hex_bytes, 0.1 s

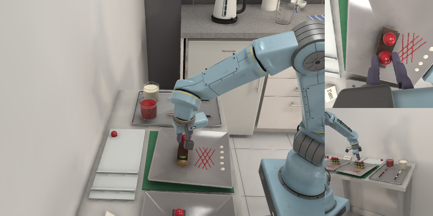R 48 631 716, -7 98 18, 94 0 34, 23. Camera 728, -1 58 82, 100 2 0

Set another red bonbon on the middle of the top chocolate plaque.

800800800800800800B1C
